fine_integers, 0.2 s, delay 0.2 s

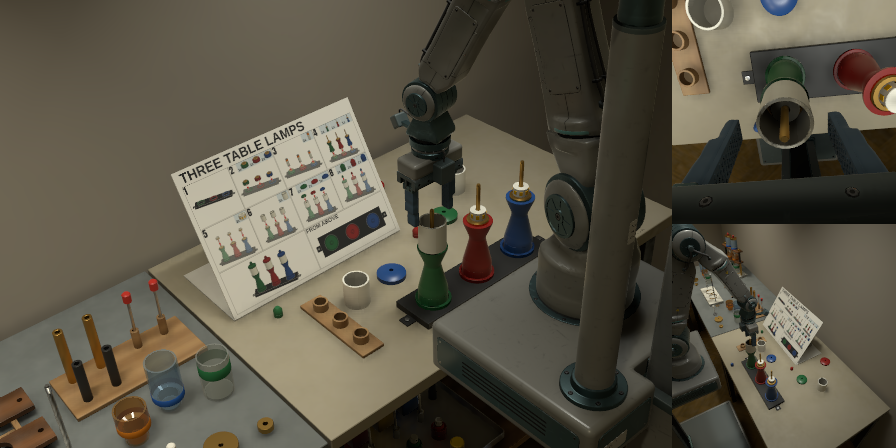R 382 18 998, 0 1 -100, -1 -100 -1, 70. Base. Camera -582 909 1899, 67 -47 -57, -62 -78 -7
38189,1811,99845,-31337,141,-47,7031,0,0,0

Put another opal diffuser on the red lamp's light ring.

43694,3897,97443,-31326,152,11,7070,16,-1,4
